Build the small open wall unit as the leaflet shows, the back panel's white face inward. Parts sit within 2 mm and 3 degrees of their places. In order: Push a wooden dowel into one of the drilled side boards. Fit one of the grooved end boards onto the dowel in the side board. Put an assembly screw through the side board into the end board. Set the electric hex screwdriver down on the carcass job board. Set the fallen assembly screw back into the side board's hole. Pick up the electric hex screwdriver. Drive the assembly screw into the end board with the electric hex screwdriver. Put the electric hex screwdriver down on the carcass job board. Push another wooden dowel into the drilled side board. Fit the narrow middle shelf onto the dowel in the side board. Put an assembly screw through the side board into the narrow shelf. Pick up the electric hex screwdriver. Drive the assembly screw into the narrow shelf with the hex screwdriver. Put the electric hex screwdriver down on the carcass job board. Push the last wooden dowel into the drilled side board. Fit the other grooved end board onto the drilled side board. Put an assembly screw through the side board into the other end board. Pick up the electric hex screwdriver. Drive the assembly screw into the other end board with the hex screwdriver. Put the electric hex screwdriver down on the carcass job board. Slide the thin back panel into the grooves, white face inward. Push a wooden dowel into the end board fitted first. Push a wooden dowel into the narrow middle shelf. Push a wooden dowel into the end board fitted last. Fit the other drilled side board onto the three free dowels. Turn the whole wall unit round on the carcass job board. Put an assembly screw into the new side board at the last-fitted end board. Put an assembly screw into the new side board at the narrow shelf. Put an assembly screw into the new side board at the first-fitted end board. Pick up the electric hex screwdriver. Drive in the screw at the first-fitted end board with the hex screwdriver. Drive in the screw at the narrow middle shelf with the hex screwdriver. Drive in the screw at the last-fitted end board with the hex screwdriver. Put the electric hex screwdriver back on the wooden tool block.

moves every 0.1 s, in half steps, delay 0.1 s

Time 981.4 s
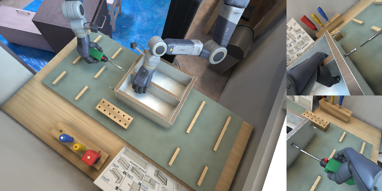C570 R453683369547586521459542419036t515519625i521571626m503570626r487570622l472569609e430613457 L506697337503600504551495586028t514476625i521432626m504433625r487432621l472430610e592663369

Li500506500m500505500r500505500l501506500
Li500506500m500505500r500505500l500506500
Li500506500m500505500r500505500l500506500
Li500506500m500505500r500505500l500506500
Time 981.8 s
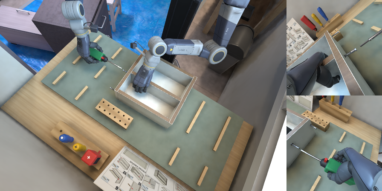C570 R453683369547586521459542419036t515519625i521571626m503570626r487570622l472569609e430613457 L506697337503600504551495586022t515475624i521439626m504438625r487437621l473436610e592663369

Li500506500m500505500r500505500l500506500
Li500507500m500505500r500505500l500506500
Lt500496500i500504499m500501500r500507500l500506500
Lt501482496i499510496m501504498r500506500
